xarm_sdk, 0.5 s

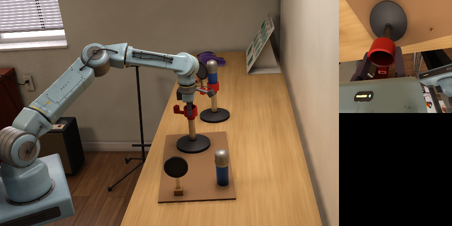R 693 56 171, 1 0 -100, -49 -87 0, 53. Base. Camera 167 -1253 851, 29 85 -43, 93 -36 -10
arm.set_servo_cartesian([692.9, 55.9, 170.7, -179.9, -0.3, -29.1])
arm.set_gripper_position(623)
base.move(0.0, 0.0, 0.0)

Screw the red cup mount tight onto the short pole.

arm.set_servo_cartesian([694.5, 51.2, 169.3, -179.8, -0.1, -22.2])
arm.set_gripper_position(752)
